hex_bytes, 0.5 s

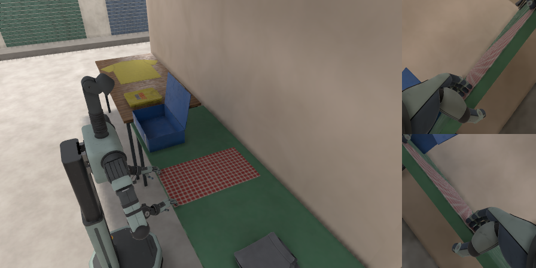R -165 1336 1043, 46 82 35, 65 -57 49, 50, tips 13 8 105, 18 71 106, 3 71 105, -10 71 102. L -297 1336 1304, 54 82 17, -79 57 -23, 50, tips 13 -9 104, 18 -71 105, 3 -71 105, -10 -71 102. Base. Camera 1330, 1 59 80, 100 -2 0

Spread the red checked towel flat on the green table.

81E7A078680080080082D80183F8018007CE7FF8007C88008007CF80081885878F800800800A568077857F480084A7FA8008377F9800839800800800800
